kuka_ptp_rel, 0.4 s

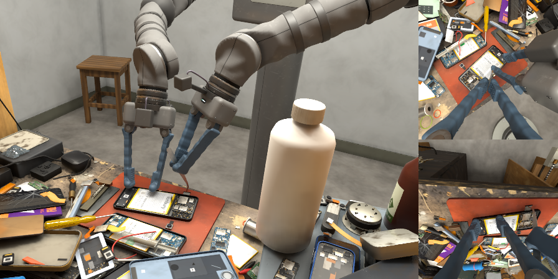R joints 66 4 -77 50 74 -70 44, 726 19 32, 39 17 -91, -41 91 0, 36. L joints 90 25 -117 82 86 -45 -132, 686 86 79, 43 -23 -87, -53 -85 -3, 1. Camera 1162 446 455, -75 -47 -47, -55 83 6

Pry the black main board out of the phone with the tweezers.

R: GRIP(36.0)
L: PTP_REL {A1 0.11, A2 0.20, A3 -0.09, A4 0.86, A5 -0.75, A6 -0.17, A7 1.06}
L: GRIP(0.3)
